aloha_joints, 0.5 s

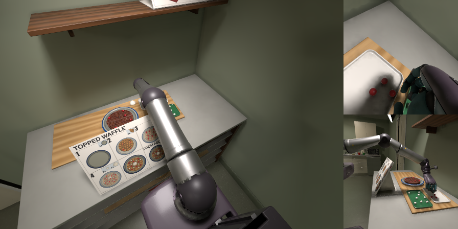R joints 4 78 -3 37 -37 68 102, 730 -168 58, 0 1 -100, -3 -100 0, 9, tips 18 29 106, 18 64 108, 6 43 74, -10 40 66, -21 38 59. Torso joints 746. Base. Camera 11 115 808, 56 -32 -76, -49 -87 0
[0.066, 1.357, -0.055, 0.650, -0.640, 1.184, 1.788, 0.10, 0.018, 0.029, 0.106, 0.018, 0.064, 0.108, 0.006, 0.043, 0.074, -0.010, 0.040, 0.066, -0.021, 0.038, 0.059, 0.746, 0.000, 0.000, 0.000]

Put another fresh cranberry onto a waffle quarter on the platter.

[0.093, 1.459, -0.069, 0.563, -0.634, 1.163, 1.794, 0.10, 0.018, 0.029, 0.106, 0.017, 0.064, 0.108, 0.006, 0.044, 0.074, -0.010, 0.040, 0.066, -0.020, 0.039, 0.058, 0.746, 0.000, 0.000, 0.000]
